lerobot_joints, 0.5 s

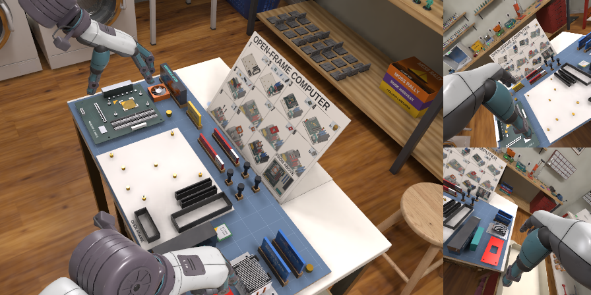R joints 26 81 1 119 -117 65 -145, 623 -492 231, 1 -1 -100, 100 -5 1, 85, tips 21 -14 152, 22 129 153, 9 55 93. L joints 119 42 -93 125 57 -85 86, 643 47 274, 0 0 -100, -100 0 0, 119, tips 22 14 152, 30 -130 154, 6 -130 154. Torso joints 471. Camera 501 -738 926, 33 58 -75, 91 -41 8
{"right_j1.pos": 25.9, "right_j2.pos": 81.3, "right_j3.pos": 0.9, "right_j4.pos": 118.8, "right_j5.pos": -117.0, "right_j6.pos": 64.8, "right_j7.pos": -145.4, "right_grip.pos": 72, "right_thumb_x.pos": 21.4, "right_thumb_y.pos": -13.9, "right_thumb_z.pos": 151.8, "right_index_x.pos": 21.6, "right_index_y.pos": 129.4, "right_index_z.pos": 152.6, "right_middle_x.pos": 8.6, "right_middle_y.pos": 54.6, "right_middle_z.pos": 93.2, "left_j1.pos": 119.0, "left_j2.pos": 41.8, "left_j3.pos": -92.6, "left_j4.pos": 125.4, "left_j5.pos": 56.5, "left_j6.pos": -84.8, "left_j7.pos": 85.8, "left_grip.pos": 100, "left_thumb_x.pos": 21.5, "left_thumb_y.pos": 13.6, "left_thumb_z.pos": 151.9, "left_index_x.pos": 29.9, "left_index_y.pos": -129.6, "left_index_z.pos": 153.6, "left_middle_x.pos": 5.8, "left_middle_y.pos": -130.2, "left_middle_z.pos": 154.5, "t1.pos": 470.6}

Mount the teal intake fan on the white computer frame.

{"right_j1.pos": 35.6, "right_j2.pos": 72.7, "right_j3.pos": -3.2, "right_j4.pos": 118.8, "right_j5.pos": -119.5, "right_j6.pos": 73.3, "right_j7.pos": -149.9, "right_grip.pos": 72, "right_thumb_x.pos": 21.2, "right_thumb_y.pos": -13.5, "right_thumb_z.pos": 151.9, "right_index_x.pos": 22.2, "right_index_y.pos": 129.5, "right_index_z.pos": 152.6, "right_middle_x.pos": 8.9, "right_middle_y.pos": 54.7, "right_middle_z.pos": 92.9, "left_j1.pos": 119.0, "left_j2.pos": 41.8, "left_j3.pos": -92.6, "left_j4.pos": 125.4, "left_j5.pos": 56.6, "left_j6.pos": -84.9, "left_j7.pos": 85.8, "left_grip.pos": 100, "left_thumb_x.pos": 21.5, "left_thumb_y.pos": 13.6, "left_thumb_z.pos": 151.9, "left_index_x.pos": 29.9, "left_index_y.pos": -129.6, "left_index_z.pos": 153.6, "left_middle_x.pos": 5.8, "left_middle_y.pos": -130.2, "left_middle_z.pos": 154.5, "t1.pos": 470.2}
